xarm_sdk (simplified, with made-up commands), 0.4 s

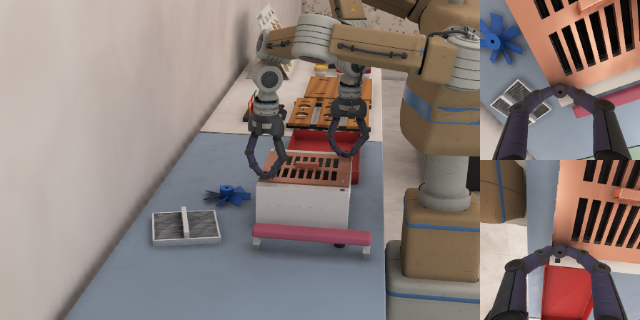R 251 -97 922, 0 0 -100, 100 9 0, 18, tips 0 -18 146, 0 17 146. L 439 89 923, 0 0 -100, -93 36 0, 18, tips 0 18 146, 0 -17 146. Base. Camera 219 1773 1576, 16 -93 -35, -99 -17 0
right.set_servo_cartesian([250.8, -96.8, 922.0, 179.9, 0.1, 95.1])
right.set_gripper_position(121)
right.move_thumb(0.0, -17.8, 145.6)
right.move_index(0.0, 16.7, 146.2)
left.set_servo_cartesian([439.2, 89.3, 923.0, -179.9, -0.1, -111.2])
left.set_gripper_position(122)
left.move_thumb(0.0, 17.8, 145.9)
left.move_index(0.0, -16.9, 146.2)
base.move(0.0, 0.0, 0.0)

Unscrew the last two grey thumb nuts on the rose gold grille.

right.set_servo_cartesian([250.8, -95.9, 922.8, 179.9, 0.0, 71.1])
right.set_gripper_position(178)
right.move_thumb(0.0, -22.2, 144.7)
right.move_index(0.0, 21.3, 145.9)
left.set_servo_cartesian([439.8, 90.6, 923.7, -180.1, -0.2, -133.5])
left.set_gripper_position(185)
left.move_thumb(0.0, 22.3, 146.0)
left.move_index(0.0, -22.3, 146.3)
base.move(0.2, -0.1, 0.0)
